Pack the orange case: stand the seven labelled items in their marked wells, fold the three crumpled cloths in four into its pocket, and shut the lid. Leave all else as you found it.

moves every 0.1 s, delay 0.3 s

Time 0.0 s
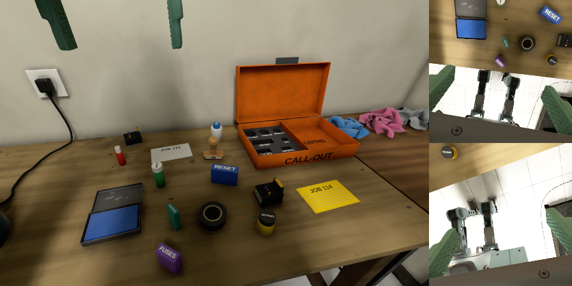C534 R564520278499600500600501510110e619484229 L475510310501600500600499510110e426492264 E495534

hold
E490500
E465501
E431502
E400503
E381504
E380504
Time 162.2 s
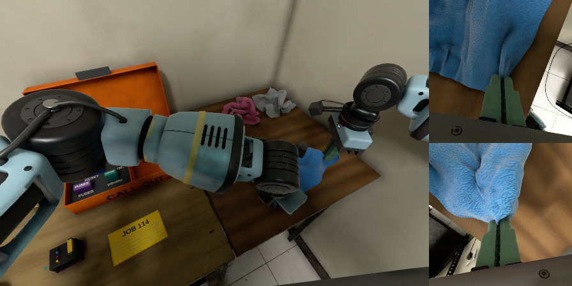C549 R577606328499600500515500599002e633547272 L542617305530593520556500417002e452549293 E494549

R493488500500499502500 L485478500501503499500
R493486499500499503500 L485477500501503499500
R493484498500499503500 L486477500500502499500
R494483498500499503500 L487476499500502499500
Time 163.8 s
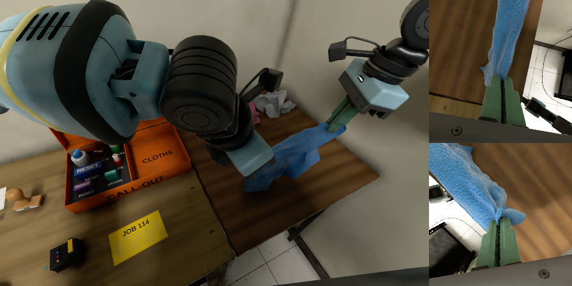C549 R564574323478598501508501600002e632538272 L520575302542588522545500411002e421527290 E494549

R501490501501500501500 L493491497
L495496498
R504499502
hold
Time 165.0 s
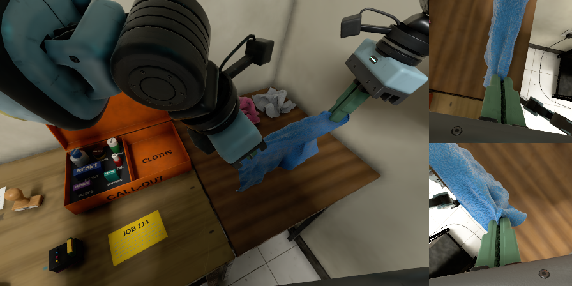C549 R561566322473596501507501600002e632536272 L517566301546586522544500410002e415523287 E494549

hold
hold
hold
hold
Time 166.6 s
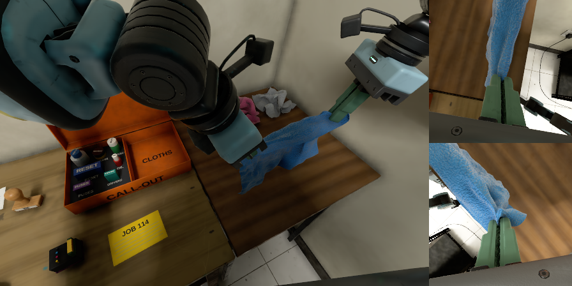C549 R561566322473596501507501600002e632536272 L517566301546586522544500410002e415523287 E494549

hold
R501500502 L500501500
R499500500 L503501501
R499500500 L502501501
hold
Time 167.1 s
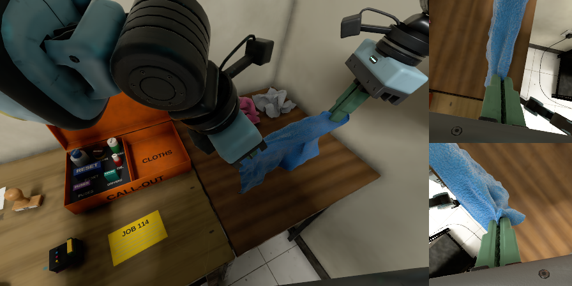C549 R561566322473596501507501600002e632536272 L517566301546586522544500410002e415523287 E494549

hold
hold
hold
hold
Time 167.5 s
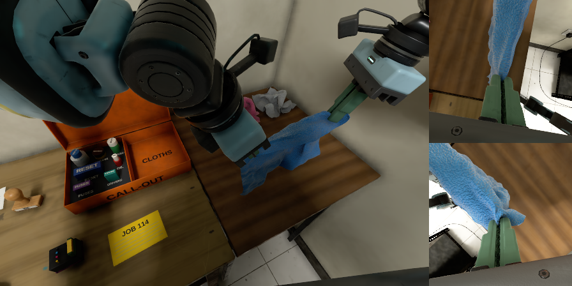C549 R560565322474597502507500600002e631536273 L517566301545587522544500410002e416522287 E494549

hold
hold
hold
hold
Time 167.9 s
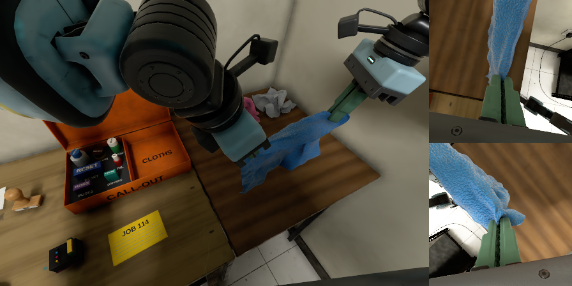C549 R560566322474597502507500600002e631536273 L518566301545587522544500410002e416522287 E494549

hold
hold
hold
hold
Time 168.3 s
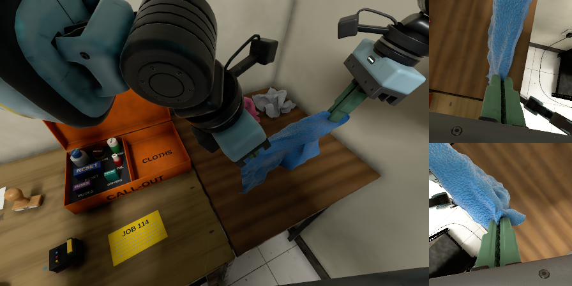C549 R560566322474597502507500600002e632536273 L518566301545587522544500410002e416522287 E494549

R503500496 L502500496
R505500491 L504500491
R507500485 L506500485
R509501481 L508500482500501500500
R510501480499501499500 L509500480
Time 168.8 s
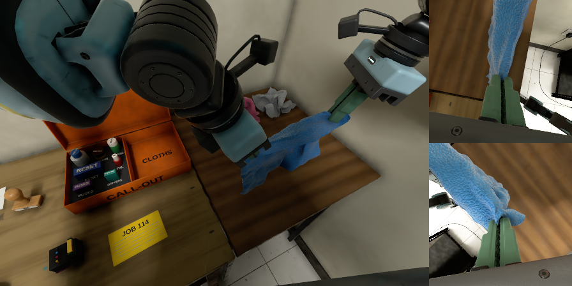C549 R560566321474597502507500600002e632536272 L518566300545587522544500410002e417522287 E494549

R509502482e510500485 L509501482
R505508490e506499490 L504507491500500501500
R501514500500501499500 L499514500
R496517508 L496517508499500501500
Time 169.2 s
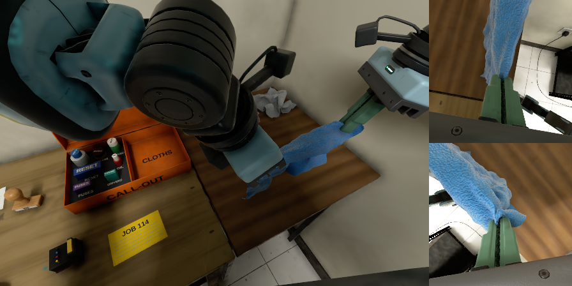C549 R564566314474597502508500600002e636537267 L521566293545587522543500410002e420521288 E494549

R494517513500501498500 L494516513499500501500
R494516514 L493516514499500501500
R494516514500501499500 L493516514499500502500
R494516514500501499500 L493516514e496507500
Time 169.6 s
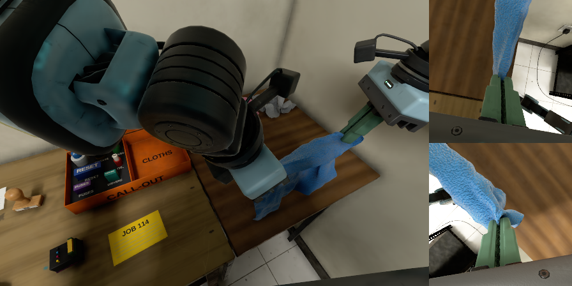C549 R564571313475597502509500600002e637538265 L522572292544587521543500410002e421523289 E494549

R494516514500501498500 L493515514500500501500
R494515515 L492515514500500501500
R494515515501501499500 L493515514499500502500
R494516514500501498500 L493516514
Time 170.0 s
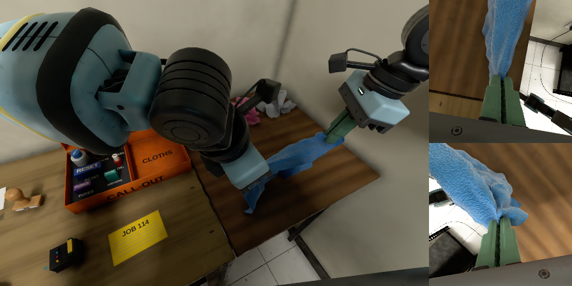C549 R562578319477597502510501599002e634540270 L519578298542588520543500410002e419527289 E494549

R494516514500501498500 L493516513
R494516514e490501511 L492516514500500501500
R494516514501501499500 L492516514499500502500
R495515515501501499500 L493515514499500502500
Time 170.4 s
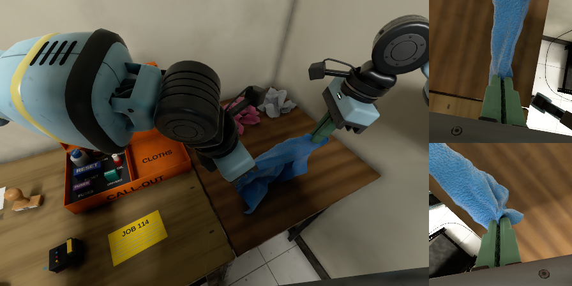C549 R559585325480598502512501599002e630542275 L516585305541589519543500410002e417531289 E494549

R495516514500501498500 L493516513
R494516514 L493516513499500502500
R494516514500501499500 L493516514
R495515515500501498500 L493515514
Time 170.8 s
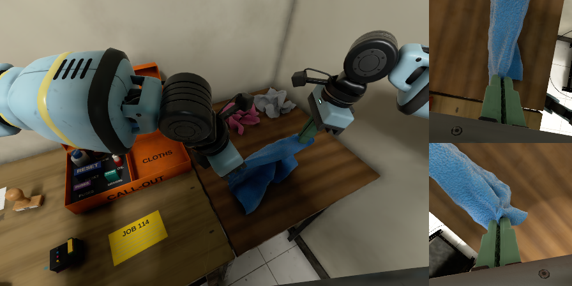C549 R556592331481598502513500599002e626544280 L513592311539590519543500410002e416536290 E494549

R495515514500501498500 L493516514500500502500
R494515514 L492516514
R495516515501501499500 L493516513499500502500e502505501
R495516515501501498500 L493516513
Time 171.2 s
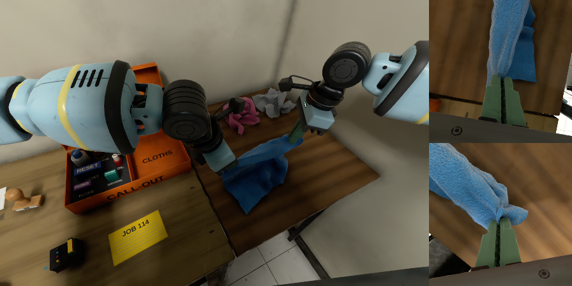C549 R553599337483599502514501599002e621546285 L510599317538591518543500410002e415540290 E494549

R495515514500501498500 L493515514
R495514513 L493514513499500502500
R496512511501501499500e490500507 L494512510
R498509509501501499500e492500505 L496509507
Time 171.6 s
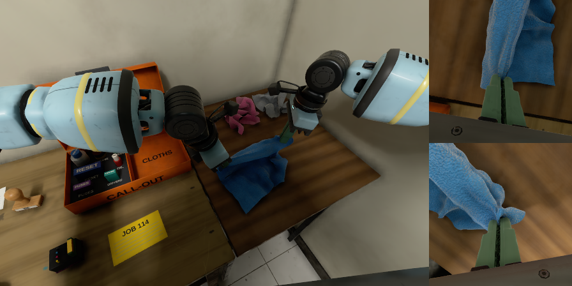C549 R550606343485599502515500599002e616549289 L507606323536592517543500410002e416543290 E494549

R499505506 L497506505
R500503503 L498503503
hold
hold
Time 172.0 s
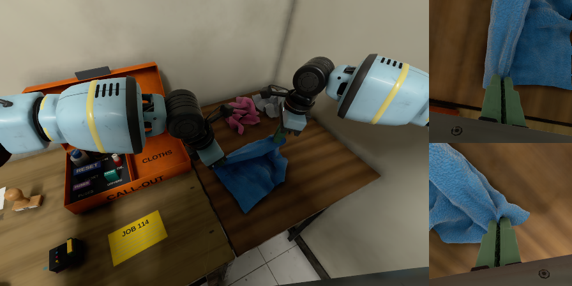C549 R548611348486599502516500599002e611551292 L505611328534592516543500410002e417547290 E494549

hold
R501493498499500500500 L500494496499500500500
R502487494498500500500 L501487493498500499500
R503479490497499500500 L502480490497500497500
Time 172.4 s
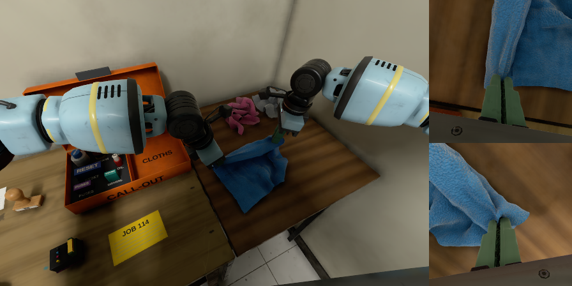C549 R548612349486599502516500599002e610551293 L505612329534592517543500410002e417547290 E494549

R504475488496498501500 L504475487496500496500
R504472486495498502500 L504473486496500496500
R504471486495498502500 L504472486496500495500e494488498
R503472486495497501500 L504473486495500495500
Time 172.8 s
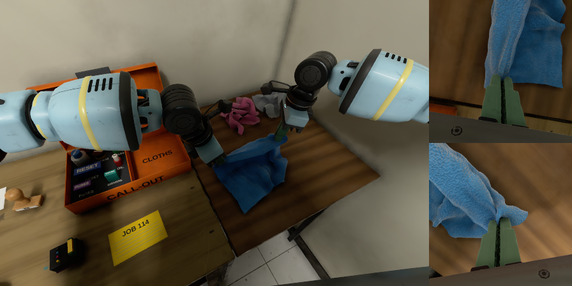C549 R548606346486599499515504599002e611550292 L506606326537592514543496410002e415546290 E494549

R503472486496497501500e506486496 L504473486495500496500
R504472485496498501500 L504474486496500496500
R505473483495499501500 L506474484496500496500
R506477481495499501500 L508477481496500496500
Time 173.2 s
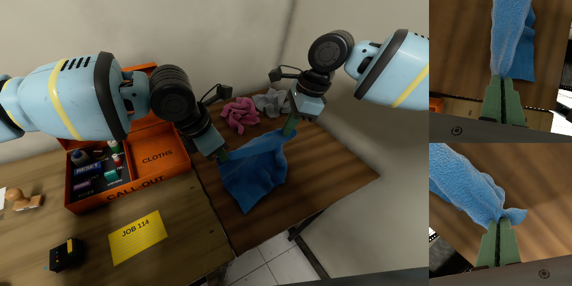C549 R549594340484598491511511599002e614546290 L507594320544590508543487410002e412541289 E494549

R508482478495499501500 L509482478496500496500
R510486475496499501500 L511487476496499496500e499494499
R511489474496499501500 L512490474496499497500e501495500
R512492473496499501500 L513492473496500497500e504496501
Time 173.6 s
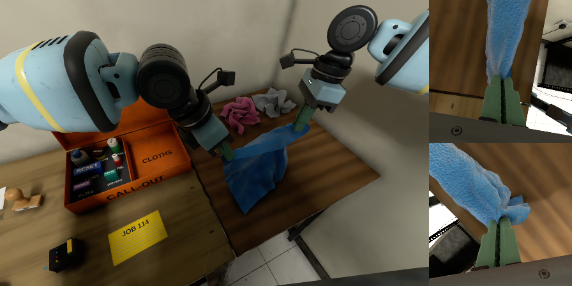C549 R552584332482597485509517598002e617541288 L510584312549587503542480411002e410538288 E494549

R512493473496500501500 L513493473496500497500e504496501
R512493473496500500500 L513493473496500498500
R512493473496500500500 L513493473496500498500
R512493473497500500500 L513493474496500497500
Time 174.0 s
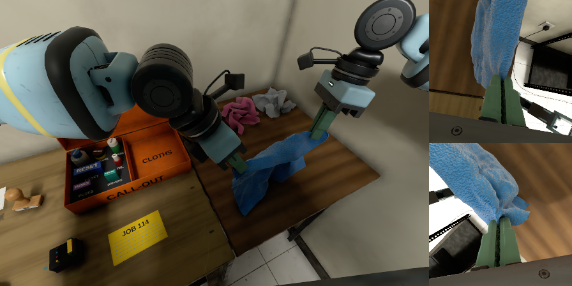C549 R557579321481596480508522597002e624540282 L516580301553585499542473413002e411536288 E494549

R512493473497500501500 L512493474496500497500
R512493473496500501500 L512493473496500498500
R513493473496500500500 L513493473497500498500e509492502
R513493474497500500500 L513494473497500498500
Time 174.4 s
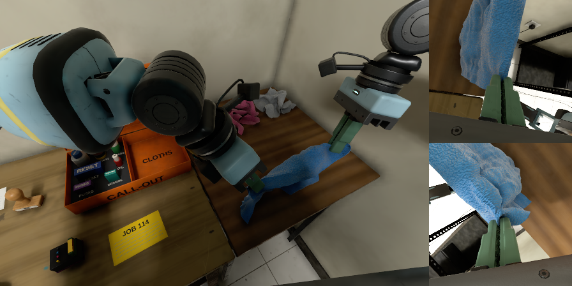C549 R562577309481595476508526596002e631540274 L521577289556583494541467415002e414535289 E494549

R512496474497500500500 L512496474497500498500
R510505477497500500500 L511505477497500498500
R508515482497500500500 L509515481497500498500
R505523489 L505524489
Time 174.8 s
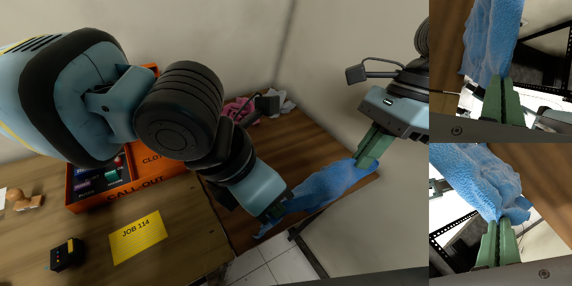C549 R568574298481594471508531595002e637540266 L527574278558581491540461417002e418533290 E494549

R502528495 L502528496499500499500
R501530498 L500530499e500516502
R501530499e503505496 L500529499e502513501
R501529499 L500529499
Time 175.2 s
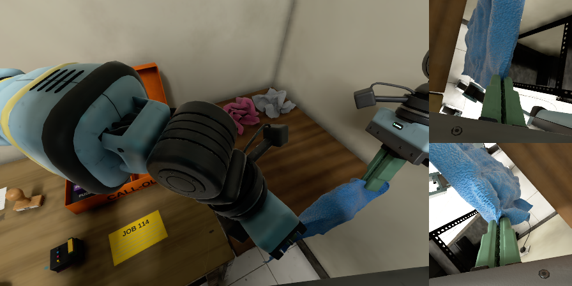C549 R571581291481593468508534594002e641542259 L530582271560579488539458418002e421536291 E494549

R501528500 L500529499
R501530499 L500530499
R501529499 L500528499
R501526499 L500526499
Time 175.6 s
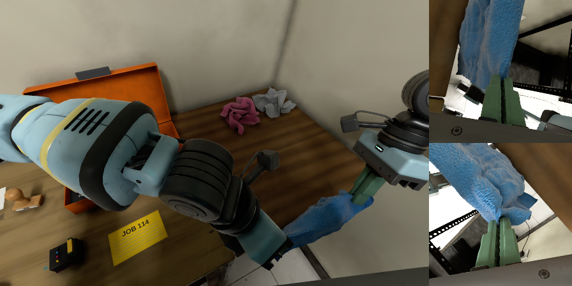C549 R571594290481593468508534594002e641544257 L530594270560579488539458418002e422542292 E494549

R501523499 L500523500
R500517500500499500500 L500517500
R500512500 L500512500e501504500
R500506500500500500500 L500506500
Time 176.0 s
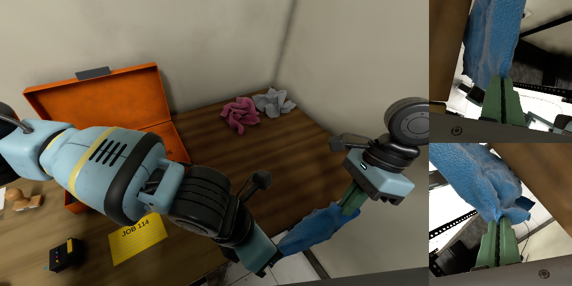C549 R572606290481593468509534594002e642548257 L530606270560579488539458418002e423551291 E494549

hold
hold
hold
hold
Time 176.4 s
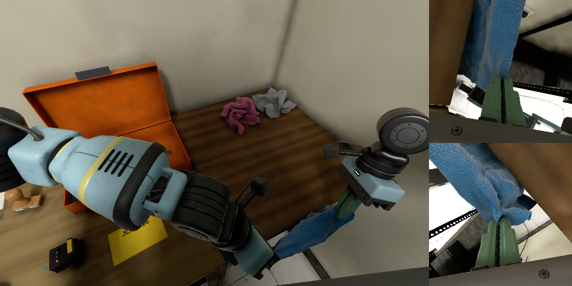C549 R572610290481593468508534594002e641549257 L530611270560579488539458418002e423554291 E494549

hold
hold
hold
hold
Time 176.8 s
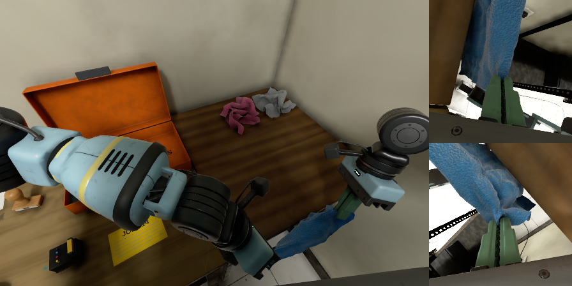C549 R572610290481593468508534594002e641549257 L530611270560579488539458418002e423554291 E494549

hold
hold
hold
hold
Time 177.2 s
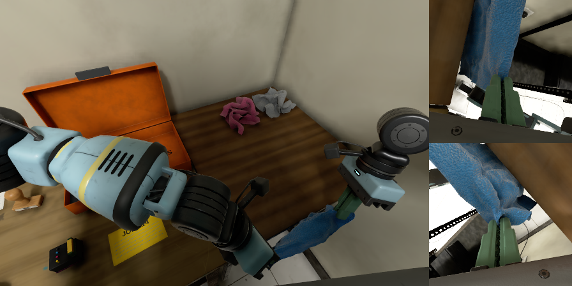C549 R572610290481593468508534594002e641549257 L530610270560579488539458418002e423554291 E494549

hold
hold
hold
hold
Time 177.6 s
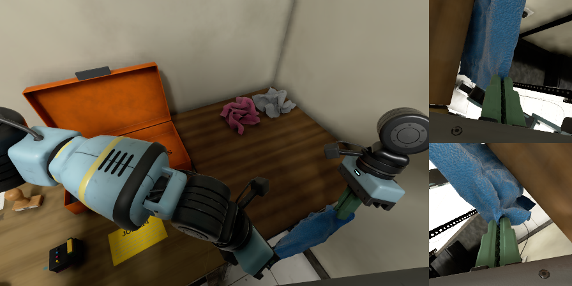C549 R572610290481593468508534594002e641549257 L530610270560579488539458418002e423554291 E494549

hold
hold
hold
hold
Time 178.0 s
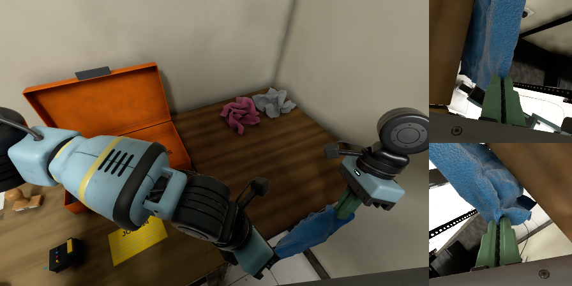C549 R572610290481593468508534594002e641549257 L530610270560579488539458418002e423554291 E494549

R498502503501500500500 L498502503501500501500
R496504508502500500500 L496505508503501502500
R495507513504500499500 L494507513504501503500
R494510516505501498500 L493509516504501504500
R492510517505501499500 L492510517505501505500
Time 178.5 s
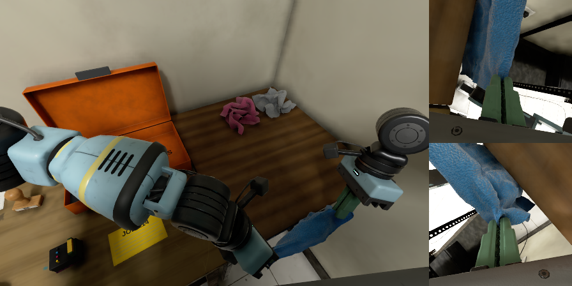C549 R571611291480593469508533594002e641549258 L530611271559580489540459418002e423554291 E494549

R492510518505501499500e493500513 L492510518505500505500
R493509518505501499500 L492509518505500505500
R493509518504500499500 L492508518505501504500
R492508518504500499500 L492507518504501504500
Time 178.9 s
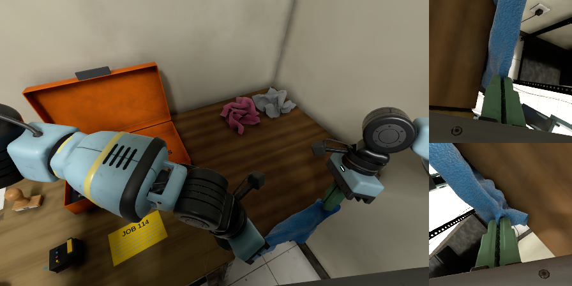C549 R568615298482595475509527596002e639551262 L526615278554584494541467415002e423552291 E494549

R492507518504501499500 L491507518504500503500
R492505519504501499500 L491505519504500503500e498493500
R491504519504501499500 L491504519504500503500
R491502519504501499500 L491502519503500503500
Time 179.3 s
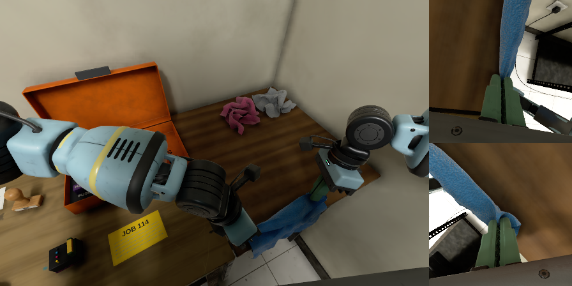C549 R565618305483597481510520597002e635552268 L523618285549587499541475412002e423550291 E494549

R491501519503501499500 L491502519503500503500
R491500520503500500500 L491500519503500503500
R492500520503500500500 L491500519502500502500
R492500519503501499500 L491500519502500502500
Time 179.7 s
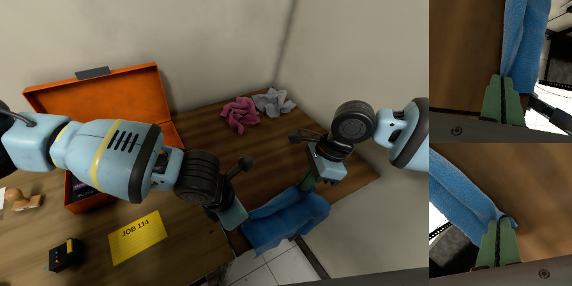C549 R561620314484598487512515598002e631553273 L519620294545589503542482411002e421548291 E494549

R491500518 L491500519502500502500
R491500519502501500500 L491500519502500502500e497495499
R491500519503501500500 L491500519502500501500e497495499
R492500519 L491500519502500501500
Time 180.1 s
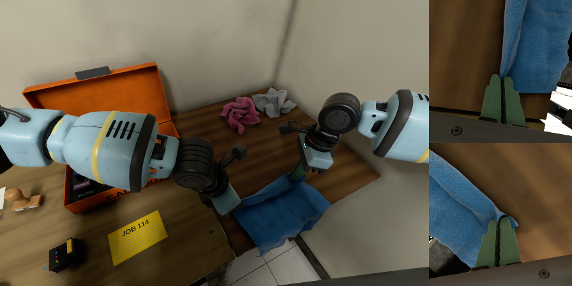C549 R557620322485598491513511598002e626554279 L515620302542590506543486411002e420547291 E494549

R492501519502500499500 L491500518502500502500
R491500520503501499500e487497512 L491500519502500502500
R491500519503501500500 L491500519502500502500
R491499519502501500500 L491500519502500502500
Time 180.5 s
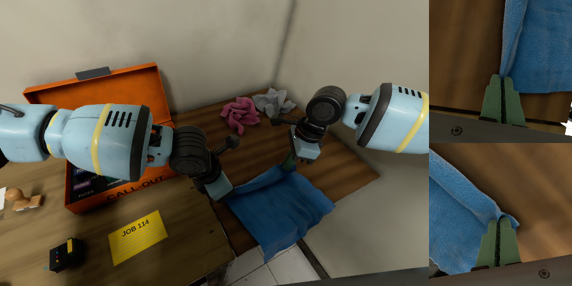C549 R553620330485599493514509599002e621555284 L511620310541591509543489410002e418546291 E494549

R491500519502501500500 L491499519503500502500
R492500519503500499500 L491500519
R492500519503500499500 L491500519502500502500
R491500519 L490501519502500502500e501497500
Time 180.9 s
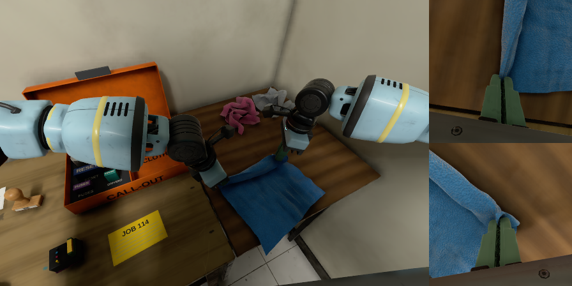C549 R549620339485599497515506599002e616554289 L507620319538592511543494410002e417546290 E494549

R491500519502501500500 L491500518502500502500
R492500518503501500500 L492500517502500502500
R494501515 L493500514502500501500
R496500511 L495500511
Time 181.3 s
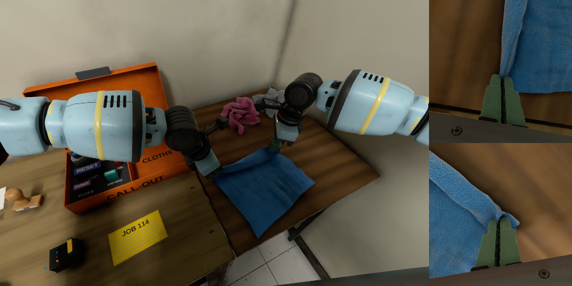C549 R545620347486599499516503599002e609555293 L503620327536592514543497410002e417546290 E494549

R497500507501500500500 L496500508501500501500
R498500504
hold
hold
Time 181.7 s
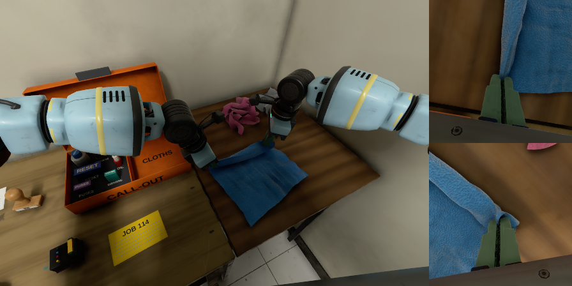C549 R543620353486599502516501599002e604555296 L501620333535592516543500410002e417546290 E494549

hold
R502497498 L501498498
R503495496 L503495495500499500500
R504492494 L506492492
R505490492 L507491489500498500500
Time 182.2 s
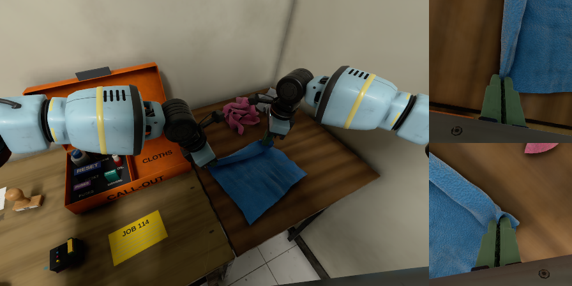C549 R542620353486599502516500599002e603556296 L501620333534593516543500410002e417546290 E494549

R506489492 L508490488500498500500
R506490492500501499500 L508489488500498500500
R506490491 L508490488500498500500e504489501
R506491491e510491495 L508491488499498501500
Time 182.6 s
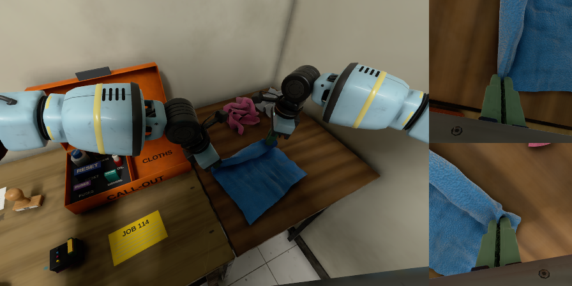C549 R544616350486599502516500599002e606554295 L503617329534593517545500411002e417544290 E494549

R506492491500499500500e509493495 L508492488499498501500
R506493491 L509493487500498500500
R507497489 L509496487500498500500
R507498489500500499500 L510498486499497500500
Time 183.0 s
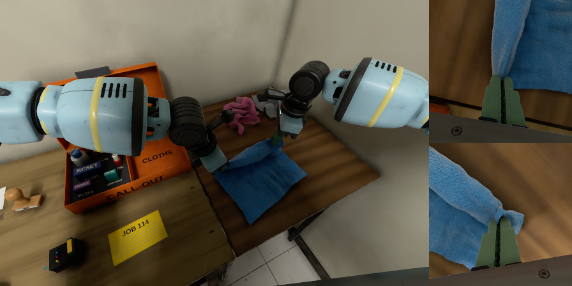C549 R547612346487599503517499599002e611551292 L507612324533593517548500412002e419539291 E494549

R507500490 L510500486500497501500
R506502490 L510502486500498501500
R506503489499499500500 L509503486500498500500
R507503490499499499500 L509504486499498500500
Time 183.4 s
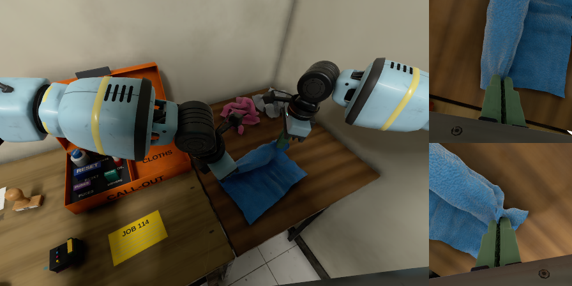C549 R550611342488599503516499599002e615550290 L511611318532593518551499414002e421537291 E494549

R507504490 L509504486499497501500
R507505490500499499500 L510504486e513498502
R506505489 L510505486500498501500
R506505490500499499500 L509505487500497501500
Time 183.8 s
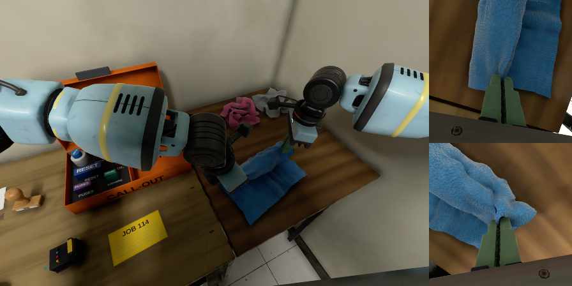C549 R553612338489599502515500599002e618551287 L515612312530593519554499416002e425538292 E494549

R506507491 L509507487
R506509491 L508509488500498500500
R506511491499500499500 L508511489500498500500
R505512492 L507512491500498500500
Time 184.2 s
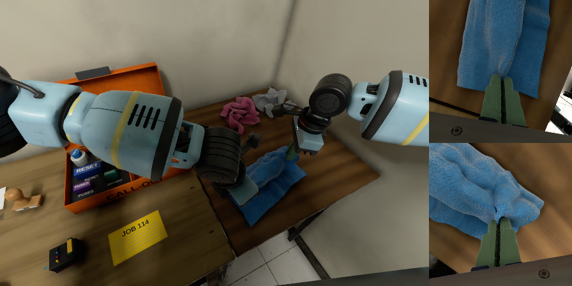C549 R555614333490599502514499599002e621551284 L519614306528594520557500418002e431537293 E494549

R504512494500499499500 L505512492500498500500
R503510495e502500498 L504510493
R502508496 L503508495500499500500
R502505498 L503505497
